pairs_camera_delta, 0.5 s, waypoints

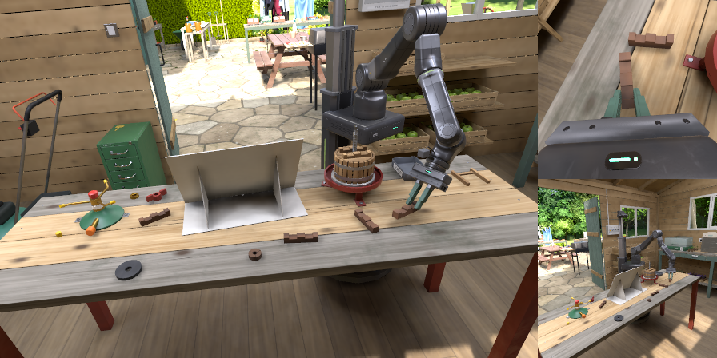R 459 78 1027, -46 88 12, -51 -37 78, 21. Base. Camera 663, -7 -87 -50

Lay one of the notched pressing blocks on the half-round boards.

position x=-97 y=-71 z=-66 rotation rx=-16.2 ry=-19.9 rz=-3.9 grip=-21 | base forward=+0 left=+0 turn_left=+0.0
